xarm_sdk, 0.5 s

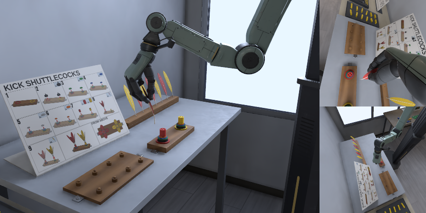R 330 412 1018, -2 -32 -95, 9 94 -32, 0, tips 19 47 149, 31 65 150, 8 63 150, -13 50 71. Base. Camera -632 946 1344, 81 -49 -31, -52 -85 1
arm.set_servo_cartesian([330.4, 412.2, 1017.6, -161.6, 0.5, 174.9])
arm.set_gripper_position(0)
arm.move_thumb(19.3, 46.7, 148.7)
arm.move_index(31.1, 64.8, 149.6)
arm.move_middle(8.1, 63.3, 150.4)
arm.move_ring(-13.3, 50.2, 70.9)
base.move(0.0, 0.0, 0.0)

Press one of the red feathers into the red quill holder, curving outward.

arm.set_servo_cartesian([393.8, 408.8, 1012.0, -161.8, 0.5, 154.0])
arm.move_thumb(19.3, 51.0, 147.7)
arm.move_index(30.1, 63.7, 149.6)
arm.move_middle(7.8, 60.2, 149.1)
arm.move_ring(-13.3, 49.8, 73.9)
base.move(0.1, 0.0, 0.0)
